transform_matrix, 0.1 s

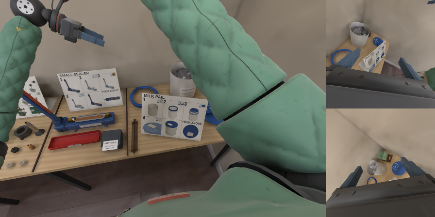R 436 -634 763, 66 -40 -63, -72 -55 -41, 110. L 747 18 631, -10 -85 -51, -97 -3 22, 110. Base. Head -20 50. Camera 139 -25 877, 60 -22 -77, -34 -94 0
right matrix: 0.187 -0.724 0.664 0.436 -0.732 -0.553 -0.397 -0.634 0.655 -0.412 -0.633 0.763; gripper: 0.110
left matrix: 0.204 -0.974 -0.096 0.747 -0.522 -0.025 -0.852 0.018 0.828 0.224 -0.514 0.631; gripper: 0.110
base: 0.000 0.000 0.000
head: -0.349 0.873

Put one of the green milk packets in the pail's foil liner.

right matrix: 0.186 -0.724 0.665 0.436 -0.733 -0.553 -0.396 -0.633 0.654 -0.413 -0.633 0.764
left matrix: 0.204 -0.974 -0.095 0.747 -0.522 -0.026 -0.852 0.019 0.828 0.224 -0.514 0.631
base: 0.025 0.021 -0.032
